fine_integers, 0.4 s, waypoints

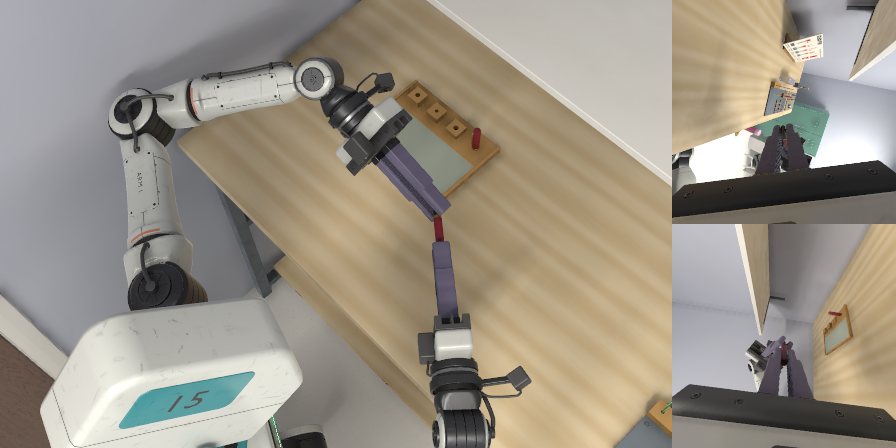R 441 187 253, 24 97 0, 0 0 -100, 12. L 459 260 253, 42 -84 -35, 49 -12 87, 11. Camera 229 -317 1404, 6 46 -89, 96 -28 -8
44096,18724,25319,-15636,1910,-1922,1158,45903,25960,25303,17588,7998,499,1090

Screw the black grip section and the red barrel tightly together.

44137,18669,25366,-15610,1914,-1922,0,45901,25962,25320,17591,7910,500,2591
